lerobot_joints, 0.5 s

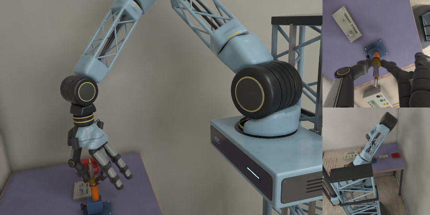R joints 68 45 58 126 -60 44 -116, 539 -183 127, 0 0 -100, -85 53 0, 18, tips 0 -22 175, 30 109 169, 0 20 177, -30 108 170. Torso joints 545. Camera 487 708 591, -19 -94 -29, -97 22 -7
{"j1.pos": 67.9, "j2.pos": 45.3, "j3.pos": 58.2, "j4.pos": 126.2, "j5.pos": -60.4, "j6.pos": 44.0, "j7.pos": -115.8, "grip.pos": 12, "thumb_x.pos": 0.0, "thumb_y.pos": -21.9, "thumb_z.pos": 174.8, "index_x.pos": 30.3, "index_y.pos": 109.4, "index_z.pos": 169.1, "middle_x.pos": 0.0, "middle_y.pos": 19.6, "middle_z.pos": 177.5, "ring_x.pos": -30.3, "ring_y.pos": 108.4, "ring_z.pos": 169.8, "t1.pos": 545.0}

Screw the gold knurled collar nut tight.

{"j1.pos": 60.1, "j2.pos": 38.4, "j3.pos": 47.2, "j4.pos": 126.1, "j5.pos": -50.0, "j6.pos": 36.6, "j7.pos": -69.7, "grip.pos": 2, "thumb_x.pos": 0.0, "thumb_y.pos": -10.8, "thumb_z.pos": 170.9, "index_x.pos": 30.3, "index_y.pos": 102.9, "index_z.pos": 173.4, "middle_x.pos": 0.0, "middle_y.pos": 0.1, "middle_z.pos": 169.7, "ring_x.pos": -30.3, "ring_y.pos": 100.5, "ring_z.pos": 174.1, "t1.pos": 544.4}
